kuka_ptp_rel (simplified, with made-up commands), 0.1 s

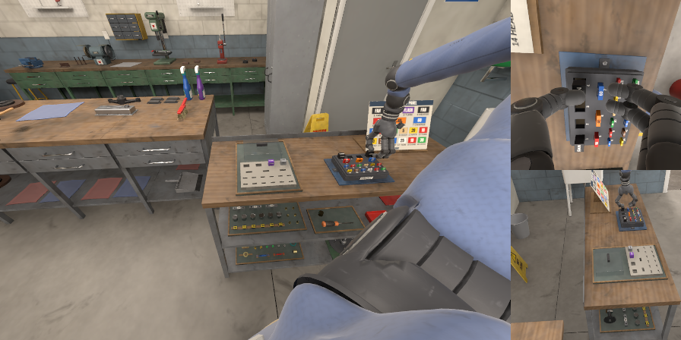R joints 7 119 -47 89 -57 31 -65, 355 -972 85, -7 4 -100, -84 54 8, 32, tips 0 -28 158, 15 27 160, -15 27 160. Torso joints 647. Base. Head -37 40. Camera 119 -61 612, 61 -46 -65, -61 -80 0

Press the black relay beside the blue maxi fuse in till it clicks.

PTP_REL {A1 -0.01, A2 -0.24, A3 -0.13, A4 -0.04, A5 0.16, A6 -0.20, A7 0.03}
GRIP(34.4)
